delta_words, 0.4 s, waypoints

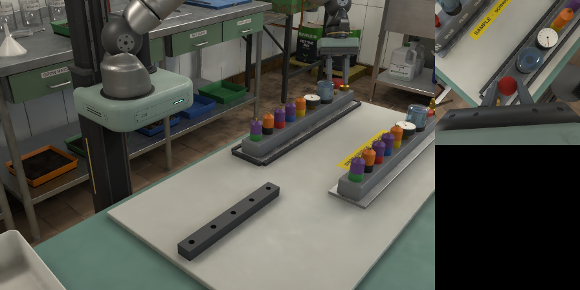R 354 440 1204, 1 91 -42, -100 0 -3, 36. Camera 542, 0 48 88, 100 0 0

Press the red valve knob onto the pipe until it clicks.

R left 1 down 2 close 10
